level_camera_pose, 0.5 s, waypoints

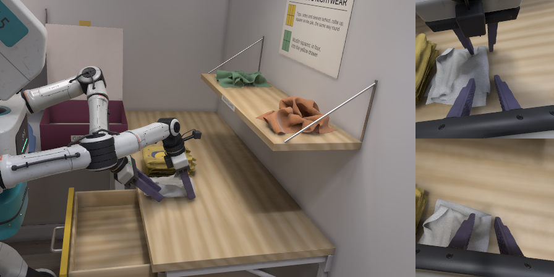R 0 684 1244, 33 93 14, 25 5 -97, 45. L -108 685 1216, 71 67 22, 26 5 -97, 45. Base. Camera 1504, 3 36 93, 100 -9 0
R500671561533593514525505403045 L473671554571567522526505403045 B500500500

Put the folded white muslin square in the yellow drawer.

R500671563533593514525505403023 L473672556571567522526505403028
